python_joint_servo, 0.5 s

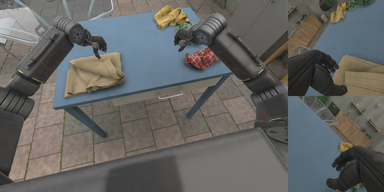R joints 36 52 -29 112 40 -72 32, 570 -275 932, 17 1 -98, 98 8 17, 26, tips 12 20 104, 18 59 105, 3 59 105, -11 59 102, -23 61 91. L joints 62 26 -56 79 53 -68 12, 640 87 897, 0 0 -100, -86 51 0, 40, tips 12 -13 104, 18 -65 105, 3 -66 106, -10 -66 102, -23 -68 91. Torso joints 678. Base. Head -12 60. Camera 119 -15 1331, 49 -10 -87, -21 -98 0
right.servo_j([0.636, 0.908, -0.508, 1.947, 0.705, -1.255, 0.564])
right.gripper.move(0.026)
right.move_thumb(0.012, 0.020, 0.104)
right.move_index(0.018, 0.059, 0.105)
right.move_middle(0.003, 0.059, 0.105)
right.move_ring(-0.011, 0.059, 0.102)
right.move_little(-0.023, 0.061, 0.091)
left.servo_j([1.088, 0.449, -0.980, 1.383, 0.926, -1.183, 0.212])
left.gripper.move(0.040)
left.move_thumb(0.012, -0.013, 0.104)
left.move_index(0.018, -0.065, 0.105)
left.move_middle(0.003, -0.066, 0.106)
left.move_ring(-0.010, -0.066, 0.102)
left.move_little(-0.023, -0.068, 0.091)
torso.move(0.678)
base.move(0.000, 0.000, 0.000)
head.move(-0.208, 1.049)

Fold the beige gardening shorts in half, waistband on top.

right.move_middle(0.003, 0.058, 0.105)
left.servo_j([1.091, 0.400, -0.993, 1.326, 0.825, -1.187, 0.348])
left.move_thumb(0.013, -0.013, 0.104)
left.move_middle(0.003, -0.066, 0.105)
head.move(-0.211, 1.047)
